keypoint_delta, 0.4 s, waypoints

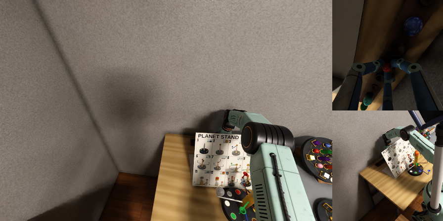R 384 705 535, 0 100 -1, 20 1 98, 17, tips 0 -17 146, 14 8 146, -14 8 146. Base. Camera 733, 0 61 79, 100 0 0

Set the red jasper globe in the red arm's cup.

R500488500503500515497500485t500505498i495497498m504498498 B500500500
